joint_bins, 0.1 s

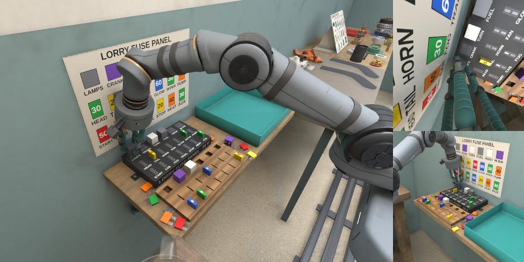R joints -15 -10 59 51 -25 62 40, 754 248 71, 31 1 -95, -46 -87 -16, 33. Torso joints 725. Base. Camera 265 519 542, 50 -62 -61, -76 -65 3

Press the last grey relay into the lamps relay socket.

128 128 130 127 128 127 128 49 128 128 128 128
